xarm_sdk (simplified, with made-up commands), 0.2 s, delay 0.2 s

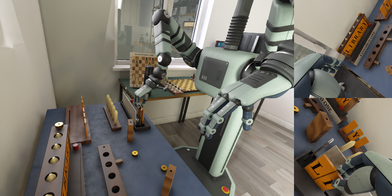R 438 -125 97, 1 -2 -100, 100 4 1, 3, tips 12 32 105, 19 48 105, 4 47 106, -9 37 47. L 474 356 309, 1 0 -100, -97 26 -1, 81, tips 13 10 103, 18 -89 104, 3 -89 105, -11 -90 102. Base. Camera 729 503 463, -42 -81 -41, -90 42 10
right.set_servo_cartesian([437.8, -125.2, 97.3, 179.3, 1.3, 92.5])
right.set_gripper_position(31)
right.move_thumb(12.2, 31.7, 105.1)
right.move_index(19.4, 47.7, 105.2)
right.move_middle(4.5, 46.8, 106.0)
right.move_ring(-8.6, 36.5, 46.8)
left.set_servo_cartesian([474.1, 356.4, 309.3, -179.6, 0.0, -104.8])
left.set_gripper_position(850)
left.move_thumb(12.6, 10.3, 103.3)
left.move_index(17.7, -89.0, 104.3)
left.move_middle(3.4, -89.5, 105.3)
left.move_ring(-10.5, -90.1, 102.1)
base.move(0.0, 0.0, 0.0)

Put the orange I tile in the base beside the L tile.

right.set_servo_cartesian([437.8, -125.2, 97.5, 179.3, 1.3, 92.5])
right.set_gripper_position(193)
right.move_thumb(12.1, 24.4, 104.1)
right.move_index(18.9, 55.5, 105.2)
right.move_middle(4.5, 54.7, 105.1)
right.move_ring(-8.6, 34.5, 51.8)
left.set_servo_cartesian([474.2, 356.5, 309.1, -179.6, 0.1, -104.8])
base.move(0.1, -0.2, 0.0)
